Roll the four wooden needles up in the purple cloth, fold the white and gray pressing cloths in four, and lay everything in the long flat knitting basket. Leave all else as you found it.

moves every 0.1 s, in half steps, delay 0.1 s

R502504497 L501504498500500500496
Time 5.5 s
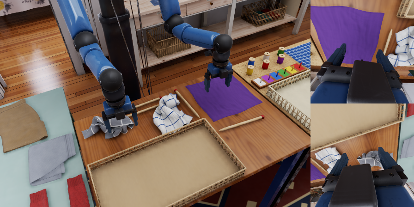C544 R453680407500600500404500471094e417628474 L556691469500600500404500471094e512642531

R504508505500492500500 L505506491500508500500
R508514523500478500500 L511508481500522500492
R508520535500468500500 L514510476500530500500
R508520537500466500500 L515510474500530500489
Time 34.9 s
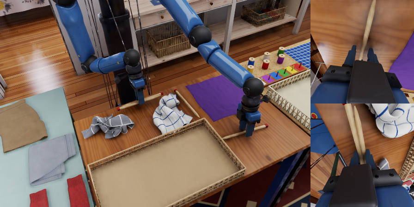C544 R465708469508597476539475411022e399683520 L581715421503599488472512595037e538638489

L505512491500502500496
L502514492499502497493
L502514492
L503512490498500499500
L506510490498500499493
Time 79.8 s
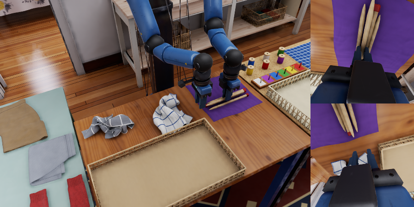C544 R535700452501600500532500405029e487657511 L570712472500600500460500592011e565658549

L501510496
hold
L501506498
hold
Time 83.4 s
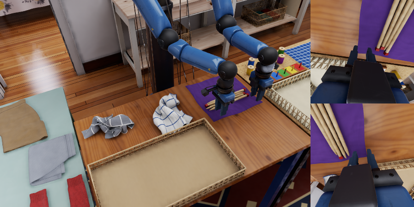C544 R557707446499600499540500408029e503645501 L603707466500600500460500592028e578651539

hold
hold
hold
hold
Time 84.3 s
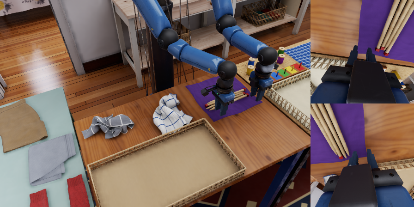C544 R558708446499600499540500408029e503645500 L603707466500600500460500592028e578651539

L501504496
R502508497 L501508496
R502524501 L500522497
R500538503 L501538498
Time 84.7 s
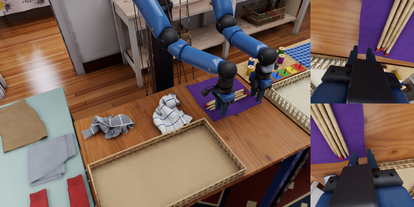C544 R557709447499600499540500408029e503645501 L603709466500600500460500592028e578651539

R502540501 L502540497
R503534500 L501532496
R502526497 L501524496
R504518495 L501520496
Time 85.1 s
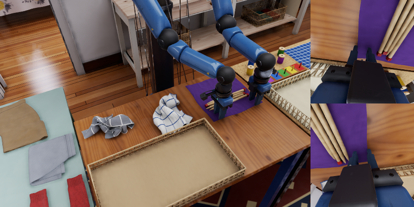C544 R557716447499600500540500408029e503645501 L603715466500600500460500592028e578651539

R504514495 L502514497
R504512495 L502510497
hold
L502506494
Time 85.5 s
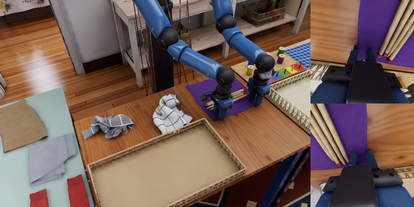C544 R557717447500600499540500408029e504645500 L603717466500600500460500592028e578651539

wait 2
R504510495 L501508496
R504510495500500500495 L501508496500500500496
hold
R502510497500500500495
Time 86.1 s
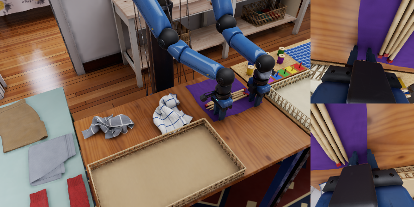C544 R557717447500600499540499408029e504645500 L603717466500600499460501592028e578651539

hold
hold
hold
R504510495500500500495 L502508497500500500496
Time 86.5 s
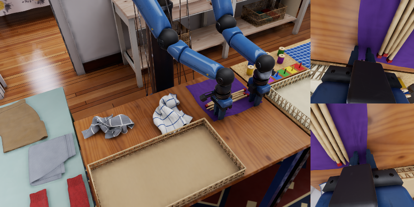C544 R557717448500600499540499408025e503645501 L603717466500600499460501592024e578651539

hold
hold
hold
hold
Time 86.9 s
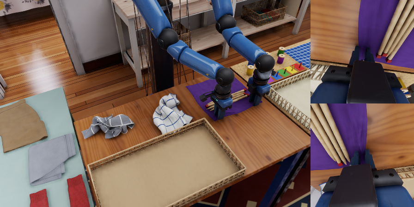C544 R557717448500600499540499408020e503645501 L603717466500600499460501592020e578651539

hold
R502510497502500501496 L502508497502500501495
L501508498
R504510498500500500496 L501508498500500500490
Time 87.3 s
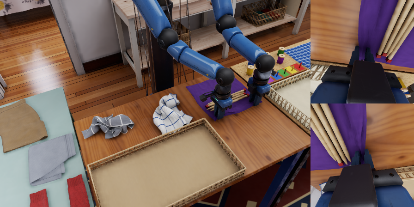C544 R557717448500600500540500408016e503645501 L603717467500600500460500592015e578651539

R503510500
R503510500500500500497 L501508498501500498497
R501510498 L501508498
R501510498 L501508498502500501503
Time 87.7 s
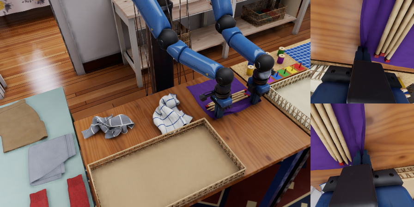C544 R557717448500600499540499408008e503646501 L603717467501600500460501592005e577652539

hold
hold
hold
R502510497502500501497 L502508497500500500497
L501508498
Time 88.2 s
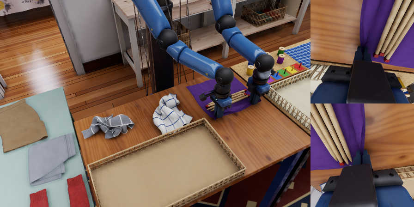C544 R557717448500600499540499408008e503646502 L603717467500600500460500592007e577652540

R503510500
R503510500500500500505 L501508496500500500505
R502510497
hold
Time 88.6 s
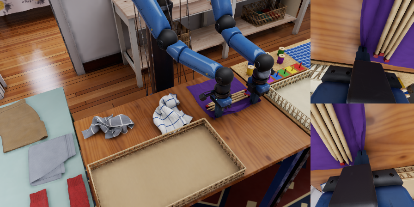C544 R557717449500600499540499408002e502646502 L603717468500600499460501592002e577652540

R504510495502500501495 L502508497502500501495
R502510497
hold
hold
